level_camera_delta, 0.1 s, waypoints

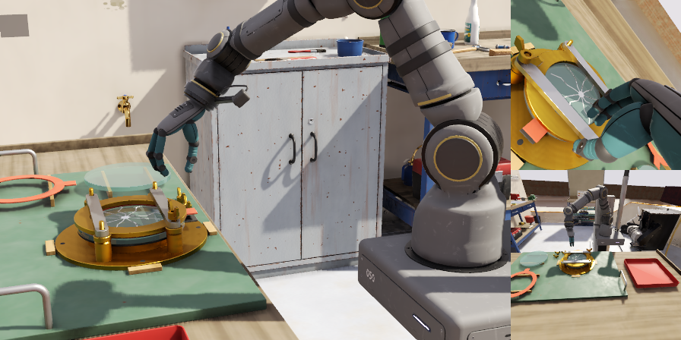R -139 352 1203, -1 100 0, -92 0 -39, 30, tips 13 18 105, 18 60 105, 3 60 106. Base. Camera 476, 0 29 96, 100 1 0

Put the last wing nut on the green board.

R507498392500490500499t500500500i500500500m500500500 B501501499
